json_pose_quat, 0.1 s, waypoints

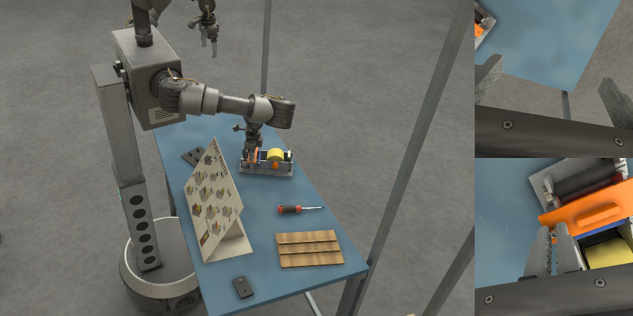R 413 -210 946, 0 0 -100, 67 74 0, 8. L 361 140 1333, 0 0 -100, 0 100 0, 110. Base. Camera -248 -1452 2124, 33 69 -64, 91 -42 0
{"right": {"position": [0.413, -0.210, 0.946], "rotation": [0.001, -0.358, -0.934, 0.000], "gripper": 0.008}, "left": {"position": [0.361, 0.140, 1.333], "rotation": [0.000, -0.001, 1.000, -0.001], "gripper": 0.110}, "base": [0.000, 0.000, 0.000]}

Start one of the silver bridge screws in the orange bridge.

{"right": {"position": [0.412, -0.213, 0.944], "rotation": [0.000, -0.360, -0.933, 0.002], "gripper": 0.000}}
